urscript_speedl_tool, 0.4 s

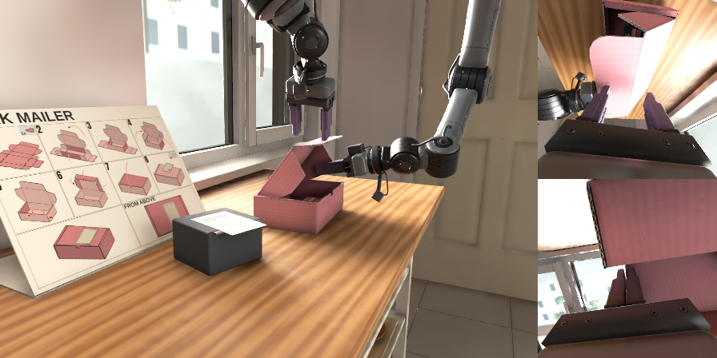R 138 190 1071, -88 23 41, -42 3 -91, 6. L 96 84 962, 8 92 38, -88 -12 46, 60. Base. Camera 1034, 0 20 98, 100 0 0

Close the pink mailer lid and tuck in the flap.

speedl(in_tool([0.000, 0.000, 0.000, 0.00, 0.00, 0.00]), a=5) # right
rq_move(254) # right
speedl(in_tool([0.038, 0.042, 0.096, 0.23, -0.01, -0.10]), a=5) # left
rq_move(92) # left
set_base([0.000, 0.000, 0.000])
